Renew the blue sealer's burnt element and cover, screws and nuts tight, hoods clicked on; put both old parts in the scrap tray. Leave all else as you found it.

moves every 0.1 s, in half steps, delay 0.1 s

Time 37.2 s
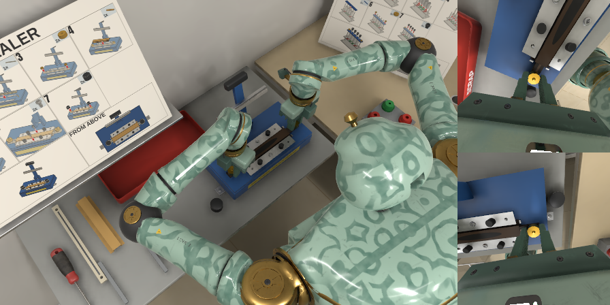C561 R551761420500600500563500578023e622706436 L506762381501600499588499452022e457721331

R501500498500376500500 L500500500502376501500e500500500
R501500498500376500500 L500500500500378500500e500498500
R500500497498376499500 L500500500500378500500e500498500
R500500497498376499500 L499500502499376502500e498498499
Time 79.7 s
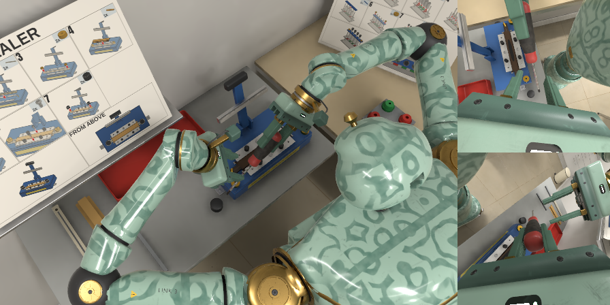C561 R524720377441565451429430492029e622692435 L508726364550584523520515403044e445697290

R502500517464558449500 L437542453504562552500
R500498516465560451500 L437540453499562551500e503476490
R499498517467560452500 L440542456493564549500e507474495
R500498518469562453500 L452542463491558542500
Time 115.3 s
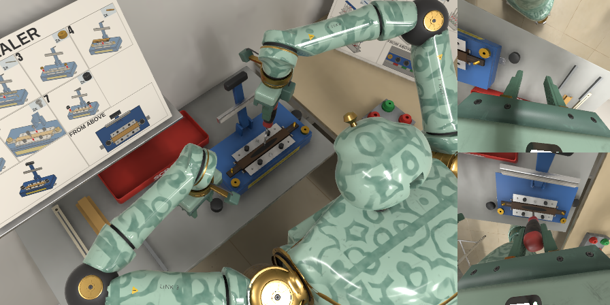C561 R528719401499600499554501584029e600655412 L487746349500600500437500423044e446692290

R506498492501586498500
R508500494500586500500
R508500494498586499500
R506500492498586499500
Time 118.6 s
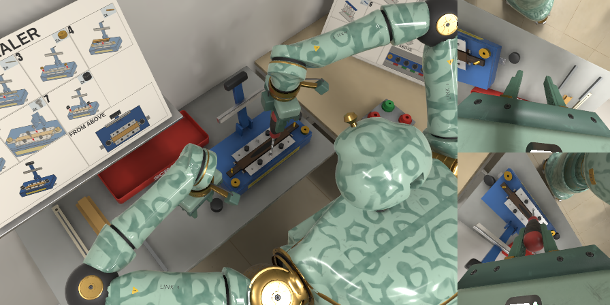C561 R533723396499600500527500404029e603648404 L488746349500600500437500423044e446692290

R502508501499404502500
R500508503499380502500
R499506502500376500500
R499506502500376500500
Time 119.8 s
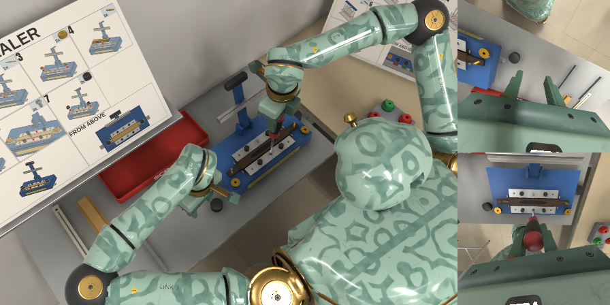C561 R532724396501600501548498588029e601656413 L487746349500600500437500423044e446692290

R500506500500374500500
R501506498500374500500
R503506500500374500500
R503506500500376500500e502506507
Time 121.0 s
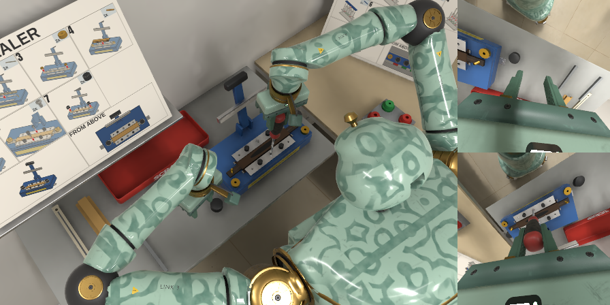C561 R533723395498600501411499454029e602661418 L488746349500600500437500423044e446692290

hold
hold
R500500500
R500496500500508500500
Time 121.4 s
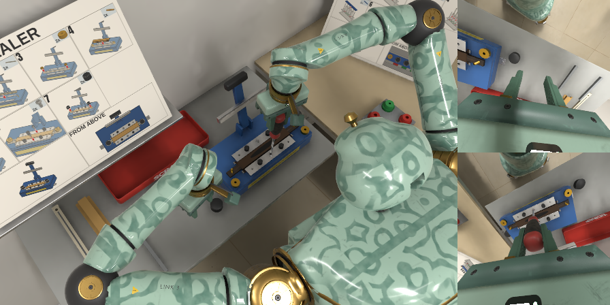C561 R533723395498600501412499452029e602661418 L487746349500600500437500423044e446692290

R500494500500548500500e500488490
R501494498502594501500
R501498498502618501500
R498498499500624500500
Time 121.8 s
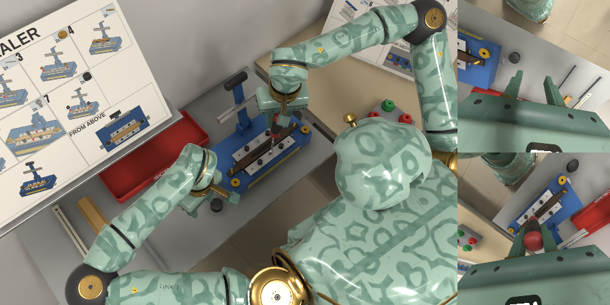C561 R533723395498600502400499495029e602660417 L487746349500600500437500423044e446692290

R499500502500624500500
R500498500500624500500
R500498500500622500500
R500498500502622501500
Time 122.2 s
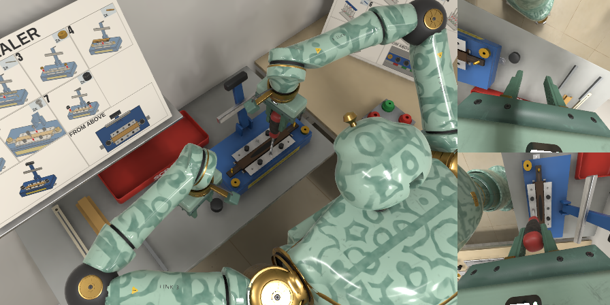C561 R532723395500600502434499575029e602659415 L487746349500600500437500423044e446692290

R502500501502624501500e499488489
R502500501500624500500
R502500501500624500500
R502498501501624498500
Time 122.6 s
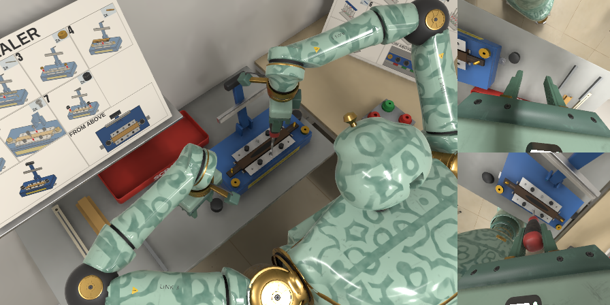C561 R532723396501600501517499599029e601657414 L487746349500600500437500423044e446692290

R502498501503624500500
R501498498503624500500e501484486
R501500498502624501500
R503500500500624500500
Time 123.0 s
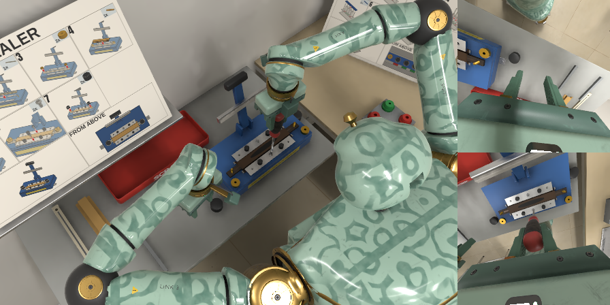C561 R532723396501600501588499548029e602655412 L487746349500600500437500423044e446692290

R503498500500624500500e504484485
R503498500500624500500
R501498498500624500500
R501500498500624500500
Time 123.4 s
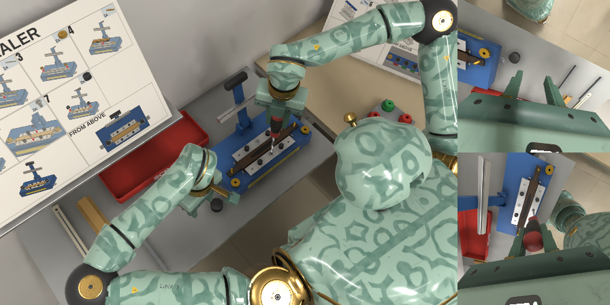C561 R533723396500600500592500461029e602651409 L487746349500600500437500423044e446692290

R501500498500624500500
R503500497500614500500e502478473
R501502498500574500500
R501506498500520500500
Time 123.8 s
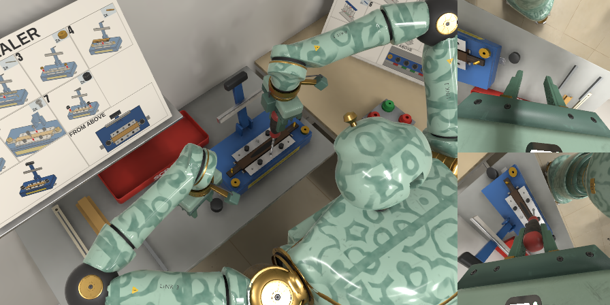C561 R533723396499600500533500406029e603648405 L487746349500600500437500423044e446692290

R501506498498454499500
R502506501498404499500
R502504501498380499500
R502504501498376499500
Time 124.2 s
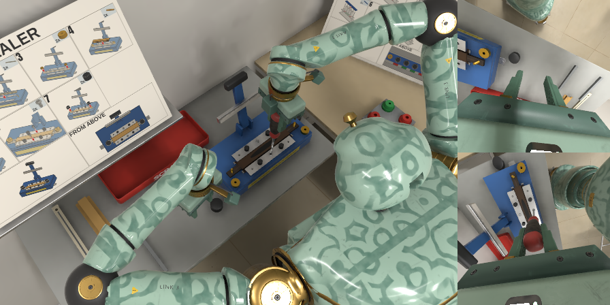C561 R533723396500600500567500426029e602649406 L487746349500600500437500423044e446692290

R500502500498374499500
R500502500498374499500
R501502498500374500500e497514513
R503504500500374500500
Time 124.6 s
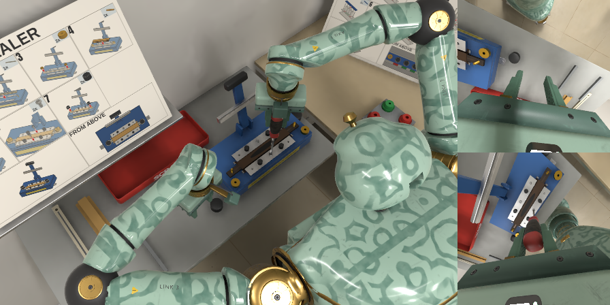C561 R532723396501600500600499506029e602653410 L487746349500600500437500423044e446692290

R503504500500374500500
R502502501498374499500
R500502500500374497500
R500502500501374498500e496506505
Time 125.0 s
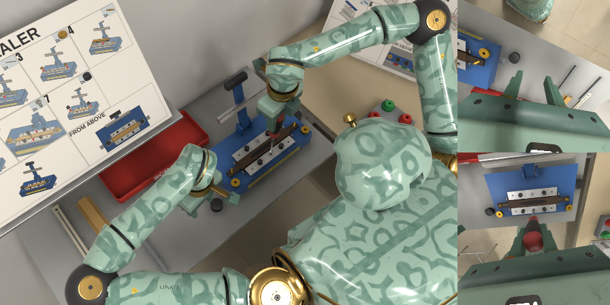C561 R532723396501600500558499582029e602656413 L487746349500600500437500423044e446692290

R501502498500374500500
R503502500500374500500
R503502500500374500500
R502502501500374500500
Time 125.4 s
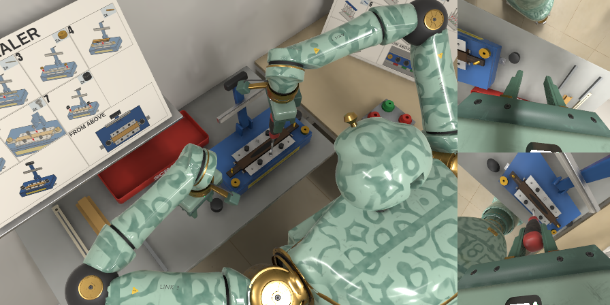C561 R532723395501600501472499596029e601657414 L487746349500600500437500423044e446692290

R501502498500374500500e501506506
R501502498500374500500
R503502500500374500500
R502502501500374500500
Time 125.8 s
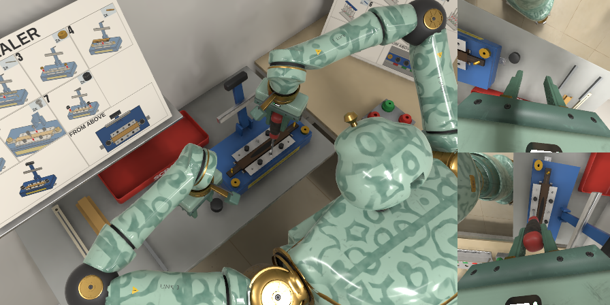C561 R533723395500600502408499538029e601659416 L487746349500600500437500423044e446692290

R502502501499374502500
R502502501499382502500
R500502500500424500500
R500502500500470500500
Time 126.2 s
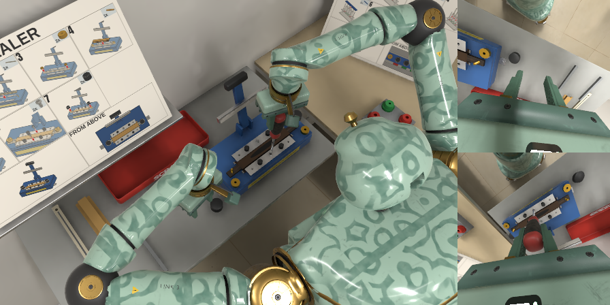C561 R533723395499600501410499456029e602661418 L488746349500600500437500423044e446692290

hold
hold
R500498500
R500496500500506500500
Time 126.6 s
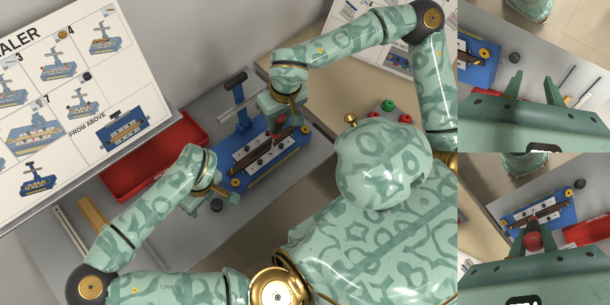C561 R533723395499600501412500452029e602661418 L487746349500600500437500423044e446692290

R498494499500548500500e499490492
R500496497500596500500
R501498498502620501500
R500498500502622501500
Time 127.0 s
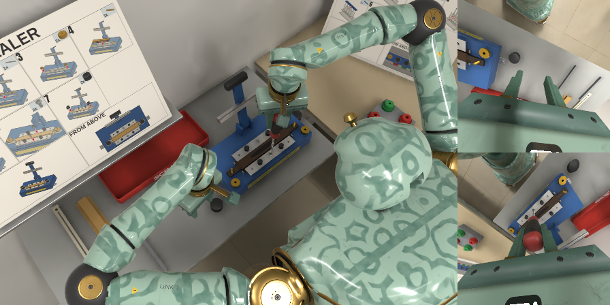C561 R533723395499600502400500495029e602660417 L487746349500600500437500423044e446692290

R500498500500622500500
R500498500500624500500e498490490
R500500500500624500500
R500498500500624500500
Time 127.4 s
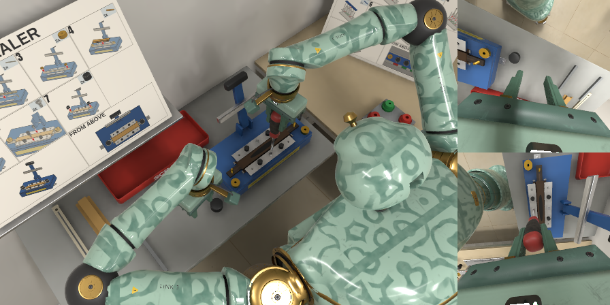C561 R532723395501600502433499575029e601658415 L487746349500600500437500423044e446692290

R499498502502624501500
R500498503502624501500
R502500501500624500500e500488490
R503500500500624500500
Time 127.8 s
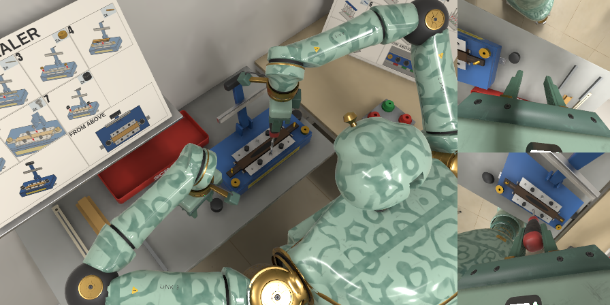C561 R532723396501600501517499599029e601657414 L487746349500600500437500423044e446692290

R501498498500624500500
R501498498500624500500
R502498501501624498500
R502498501501624498500e504484485
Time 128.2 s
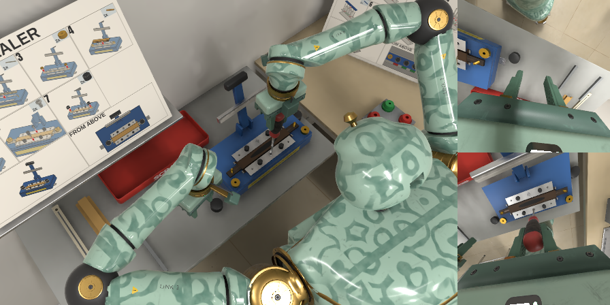C561 R532723396500600500588500548029e602655412 L487746349500600500437500423044e446692290

R503498500500624500500
R503500500500624500500
R501500498500624500500e504480480
R501498498500624500500
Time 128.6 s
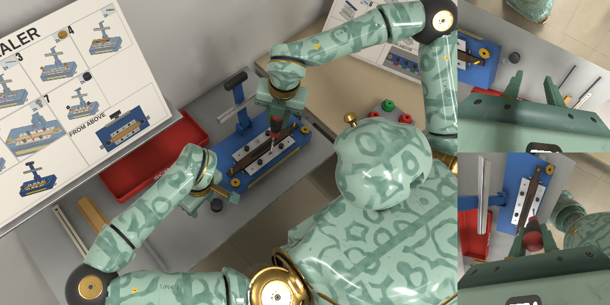C561 R533723396500600499592500461029e603652409 L487746349500600500437500423044e446692290

R503498497501622498500
R503500497500616500500
R501504498500574500500
R501506498500520500500
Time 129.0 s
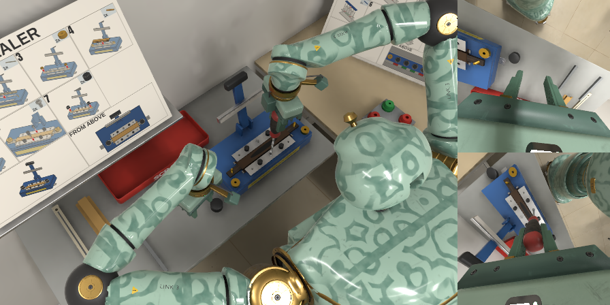C561 R533723396499600500533500405029e603647404 L487746349500600500437500423044e446692290

R500504500500454500500
R500504500500404500500
R500504503498380499500
R502504501497374500500
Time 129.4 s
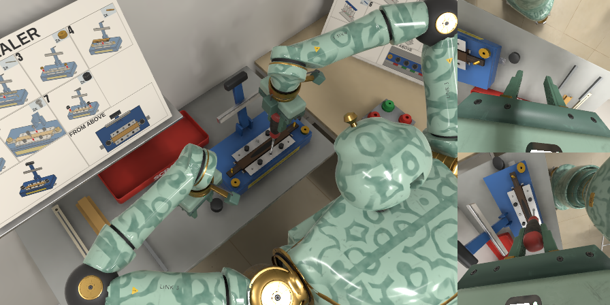C561 R533723396499600500567501426029e603649406 L487746349500600500437500423044e446692290

R500504500499374502500e499518520
R500504500500374500500
R500504500500374500500
R500504500498374499500
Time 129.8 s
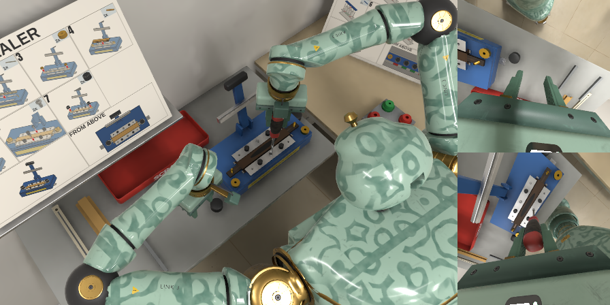C561 R532723396500600500600500505029e602652410 L487746349500600500437500423044e446692290

R500504500498374499500
R501504498500374500500
R501504498500374500500e500510510
R503504500498374499500
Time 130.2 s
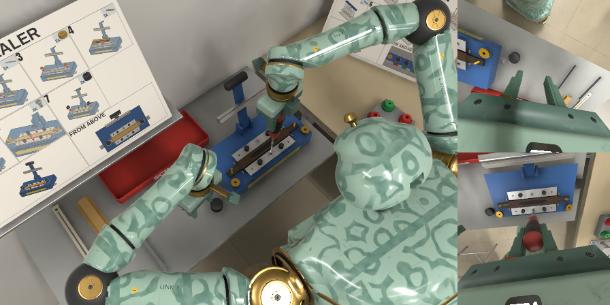C561 R532723396501600501558499581029e601655413 L487746349500600500437500423044e446692290

R503504500498374499500
R503504500500372500500
R501504498500372500500
R501504498500374500500e497506503
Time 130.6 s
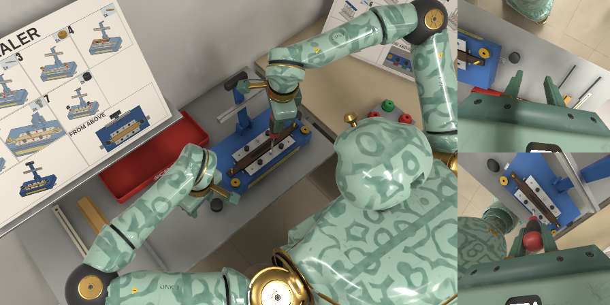C561 R532723395501600501472499596029e601657415 L487746349500600500437500423044e446692290

R502504501498374499500
R503504500498374499500
R503504500500374500500
R503504500500374500500
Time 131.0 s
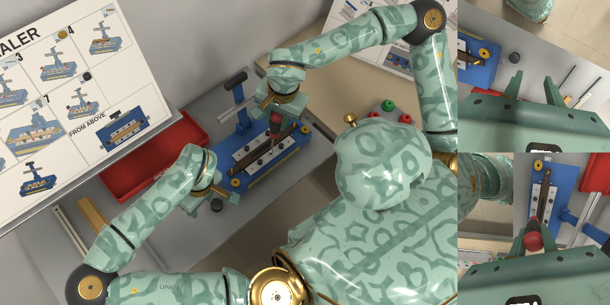C561 R532723395500600502408499538029e601659416 L487746349500600500437500423044e446692290

R503504500500374500500
R502504501498382499500
R502504501498424499500
R500504500500468500500
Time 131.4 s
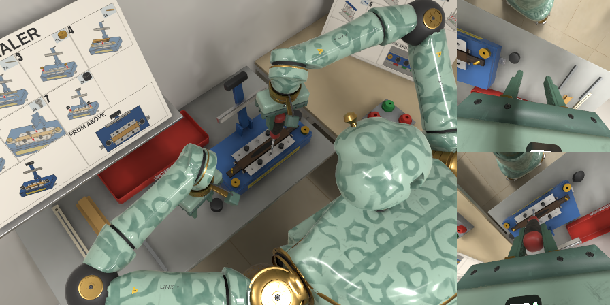C561 R533723395499600502410500457029e602661417 L487746349500600500437500423044e446692290

R501504498
hold
hold
R502500501
R502496501500508500500
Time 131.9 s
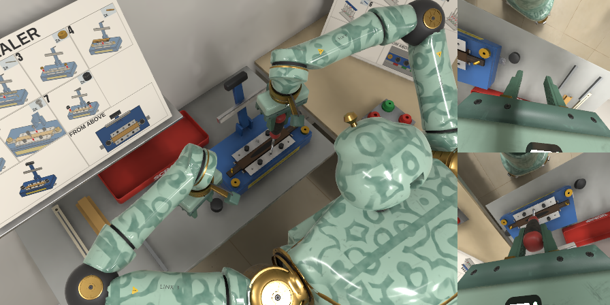C561 R533723395499600502413500451029e602661418 L487746349500600500437500423044e446692290

R500494500500550500500e499490492
R498494499501594498500
R498498499501618498500
R500500500502622501500
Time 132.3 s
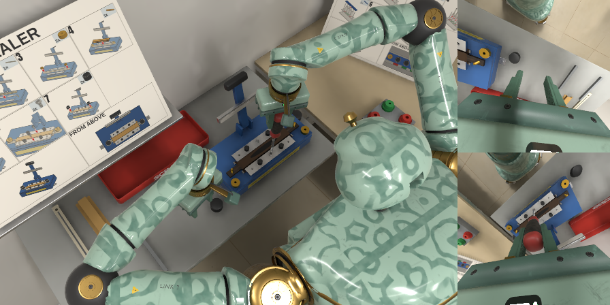C561 R533723395500600502401500484029e602660416 L487746349500600500437500423044e446692290

R500498500500624503500
R500498500500624503500e501490493
R500498500500624500500
R500498500500624500500
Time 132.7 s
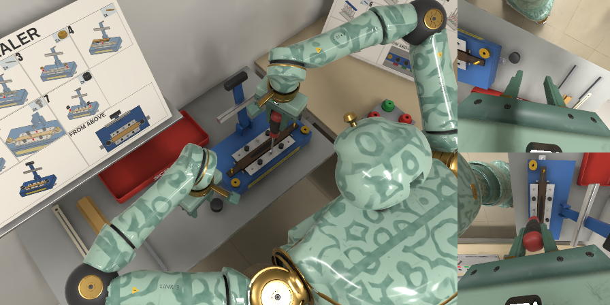C561 R532723395500600502426499567029e601658415 L487746349500600500437500423044e446692290

R500500500500622500500
R502500501500624500500
R502498501500624500500e502488488
R502498501500624500500
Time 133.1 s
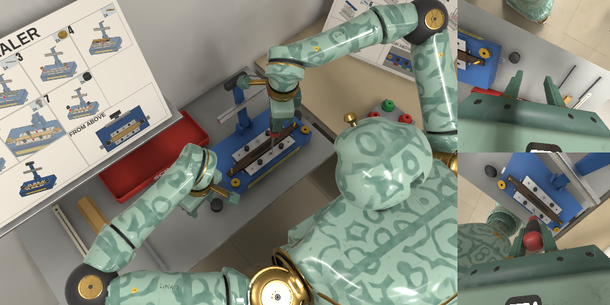C561 R532723396501600500506500600029e601657414 L487746349500600500437500423044e446692290

R500498500501624498500
R503498500501624498500
R503498500502624501500
R503500500502624501500e506484487
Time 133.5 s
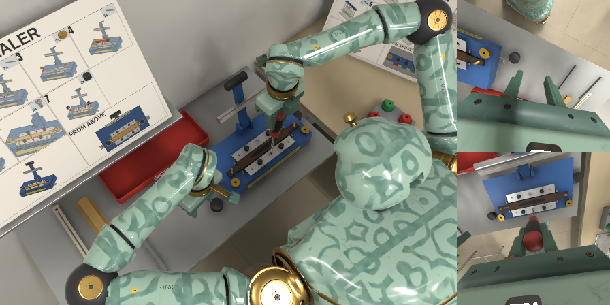C561 R532723396501600500582499558029e602654412 L487746349500600500437500423044e446692290

R503500500500624500500
R501498498500624500500
R501498498500622500500
R501498498500624500500e502478476
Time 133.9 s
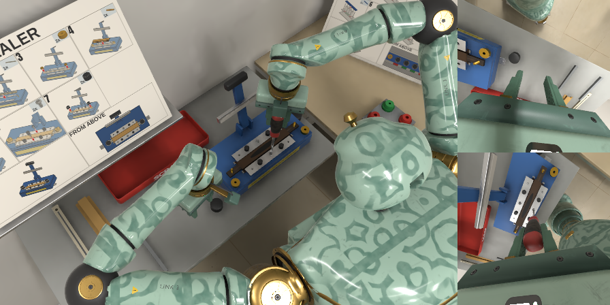C561 R533723396499600500596501472029e603651409 L487746349500600500437500423044e446692290

R501500498500624500500
R501500498500616500500
R501502498500574500500
R501506498500520500500
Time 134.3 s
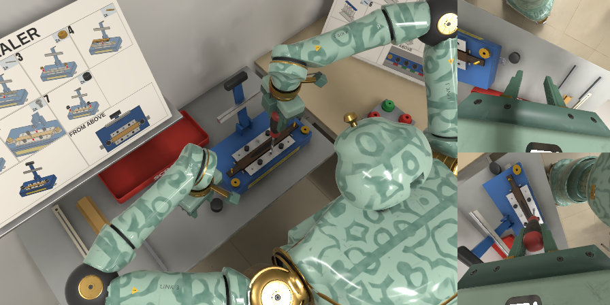C561 R533723396499600500540501408029e603647404 L487746349500600500437500423044e446692290

R500506500500454500500
R502506501500404500500
R500504503500380500500
R500504503498374499500
